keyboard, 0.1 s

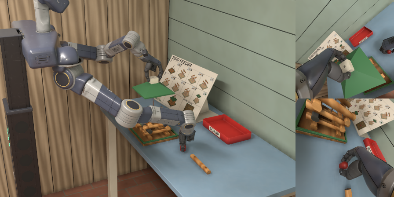R 181 1002 1703, 0 100 0, 11 0 99, 23, tips 15 27 124, 24 64 125, 7 66 125, -10 43 56, -22 41 51. L 35 716 1890, -1 100 0, -91 0 -42, 35, tips 15 -21 124, 24 -71 125, 7 -71 125, -10 -43 56, -22 -42 51. Base. Camera 1021, 0 40 92, 100 -1 0

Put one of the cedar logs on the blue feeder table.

R> r9 w1 z10 thumb 0 -3 0 index 0 4 0 middle 0 3 0 ring 0 -1 2 L> a3 f4 w20 x15
